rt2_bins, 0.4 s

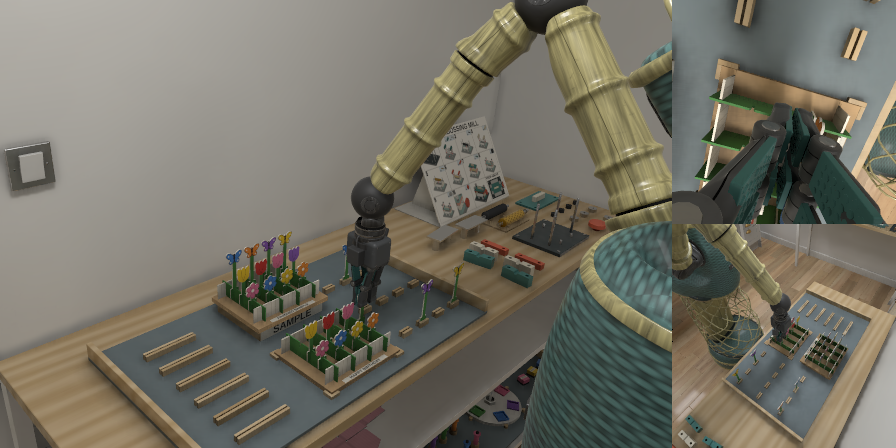R 640 -256 126, 0 -1 -100, -99 17 0, 2. Base. Camera 53 749 833, 50 -75 -42, -82 -57 5

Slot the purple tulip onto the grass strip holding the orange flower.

0 128 128 120 128 128 128 255 128 128 128
